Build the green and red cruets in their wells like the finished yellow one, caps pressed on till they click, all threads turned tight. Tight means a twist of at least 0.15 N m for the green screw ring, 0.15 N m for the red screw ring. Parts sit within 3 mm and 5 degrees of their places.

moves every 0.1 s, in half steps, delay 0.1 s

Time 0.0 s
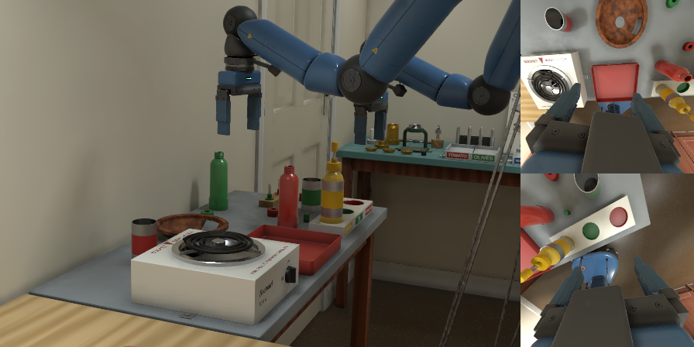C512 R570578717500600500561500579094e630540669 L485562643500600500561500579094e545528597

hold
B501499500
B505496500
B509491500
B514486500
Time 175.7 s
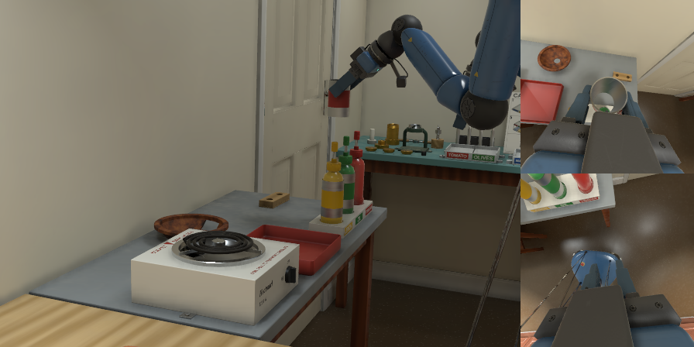C512 R630568724476597509537501593032e713542691 L546545712434568532544500590057e616544631

L556534588500520500500
L554534580502520499500
L548530569502518499500
L534520550500512500500
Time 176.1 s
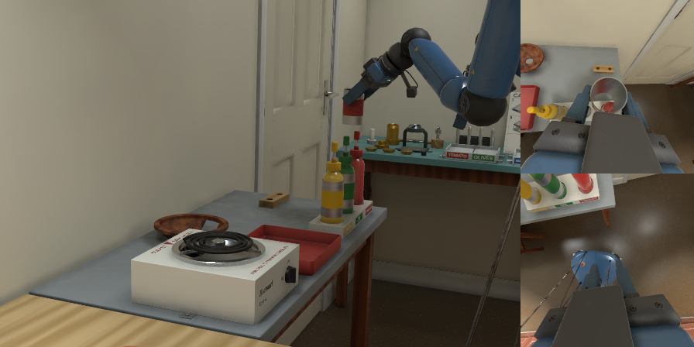C512 R630568724476597509537501593032e713542691 L560554733440568542558500582057e617543637

L520512530500508500500
L508504514
hold
hold
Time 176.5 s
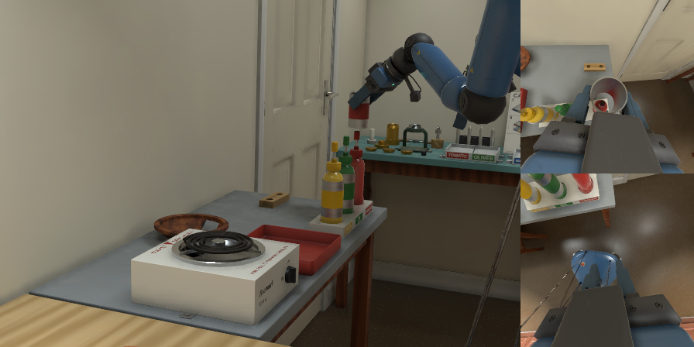C512 R630568724476597509537501593032e713542691 L564556739443568545562500579057e617542640

hold
hold
L498512497
L497528495
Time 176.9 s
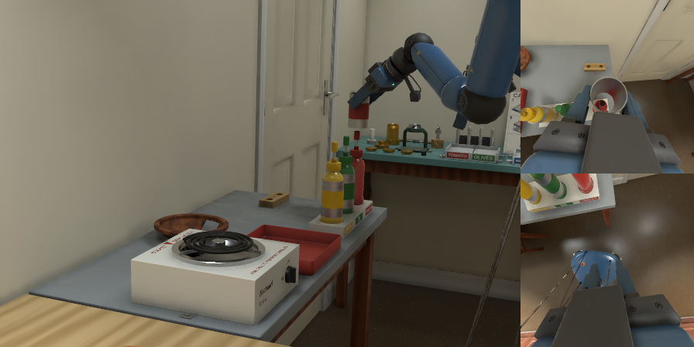C512 R630568724476597509537501593032e713542691 L564556739443568545562500579057e617542640

L498554497
L499572498
L500578500
L500576500
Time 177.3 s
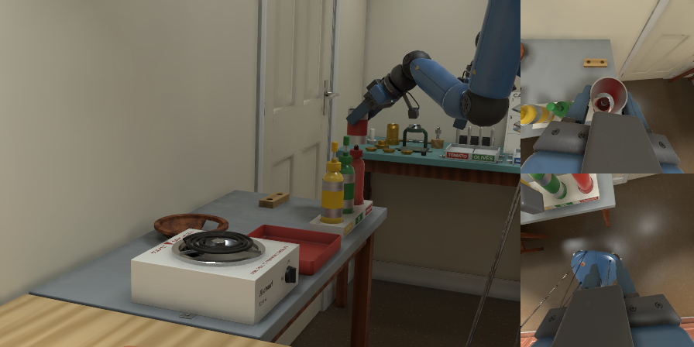C512 R630568723476597509537501593032e713542691 L563569739442568545562500579057e618543637

L502564499
L502554499
L502554499
L502560499
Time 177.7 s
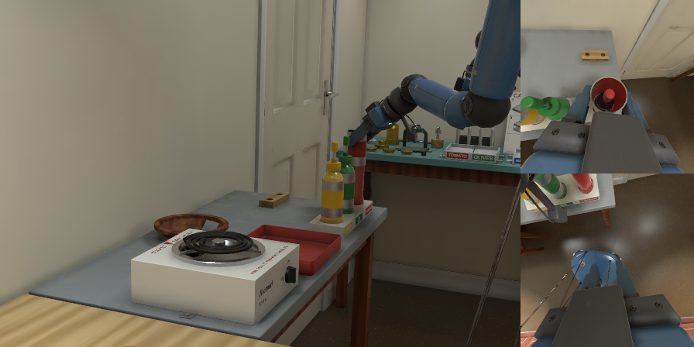C512 R630568724476597509537501593032e713542691 L563583739442568545562500579057e618543635

L500566500
L500568500
L502560499502500499500
L502550499
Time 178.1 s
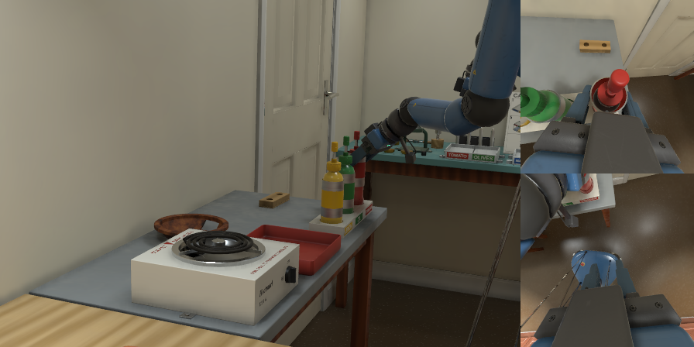C512 R630568724476597509537501593032e713542691 L563598739442568545562500579057e618543636

L500538500
L500526500
L502514499
hold
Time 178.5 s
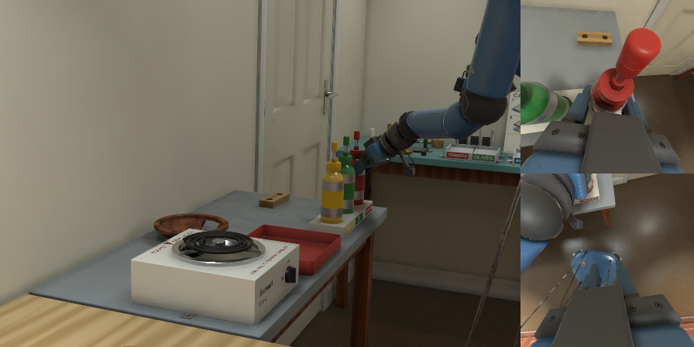C512 R630568724476597509537501593032e713542691 L563606739443568546562500579057e617542638

hold
hold
L500502500499500498519
hold
hold
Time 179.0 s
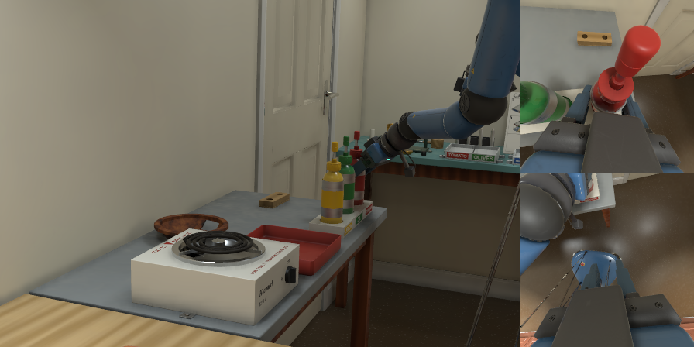C512 R630568723476597509537501593032e713542691 L563606739443568545562500579057e617542638

hold
hold
hold
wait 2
L506492494
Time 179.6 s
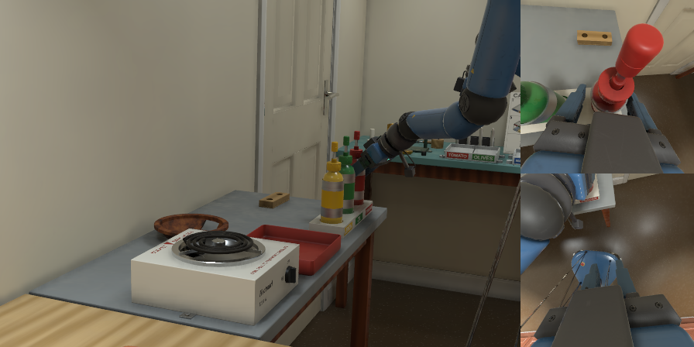C512 R630568723476597509537501593032e713542691 L563606739443568545562500579076e617542638

L513484487
L524472481
L533460474
L538456466
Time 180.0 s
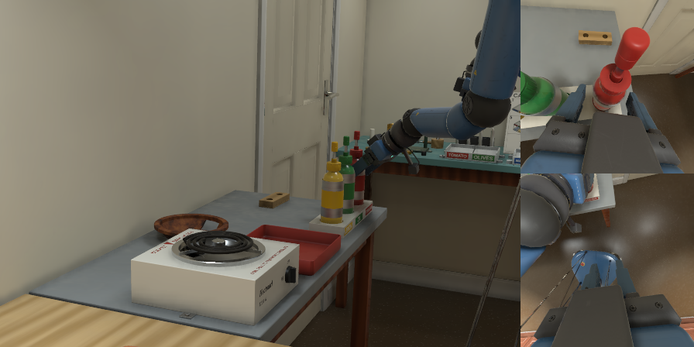C512 R630568724476597509537501593032e713542691 L566603736443569545562500579076e619543634

L540460462501500502506
L539470447
L537484432500500500512
L534494420
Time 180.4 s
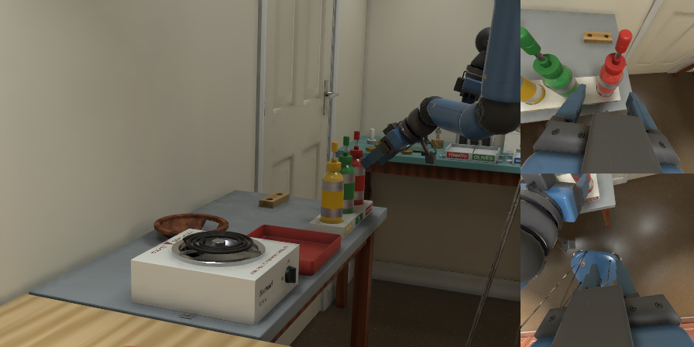C512 R630568724476597509537501593032e713542691 L575594727443568546562500579076e623545622

L534498415500500500516
L532500421
L528502433
L518502455
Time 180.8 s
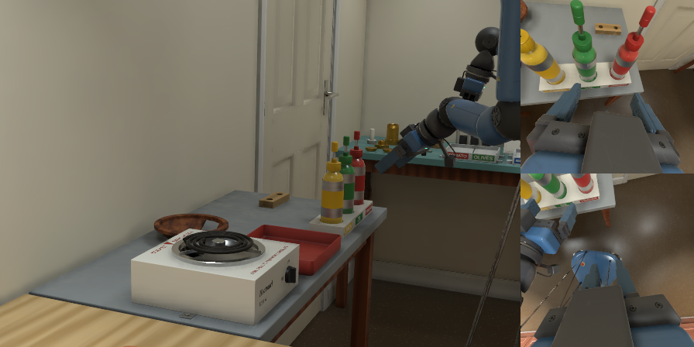C512 R630568723476597509537501593032e713542691 L583593709443568546562500578093e625545604

L510500473
L505500488
hold
hold
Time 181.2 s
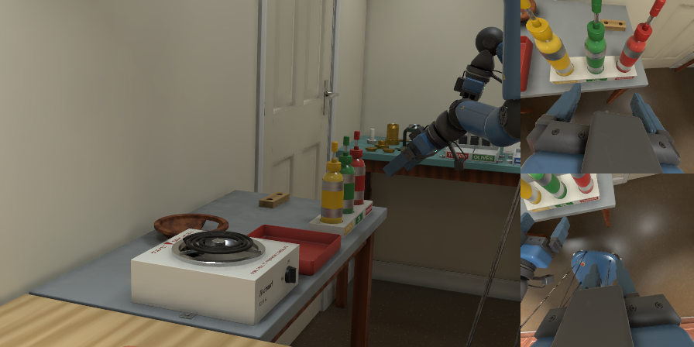C512 R630568723476597509537501593032e713542691 L585593702443568546562499578093e625544596

hold
hold
hold
hold
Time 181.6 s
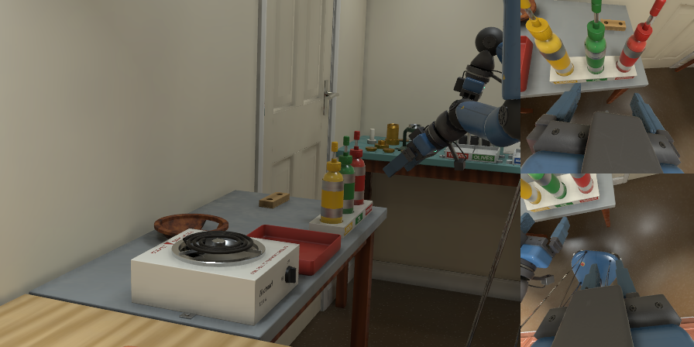C512 R630568724476597509537501593032e713542691 L585593702443568546562500579093e625544596

hold
hold
hold
hold
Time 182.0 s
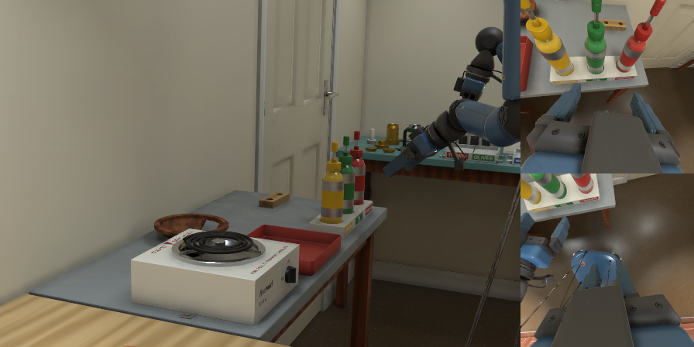C512 R630568723476597509537501593032e713542691 L585593702443568546562500579093e625544596

done
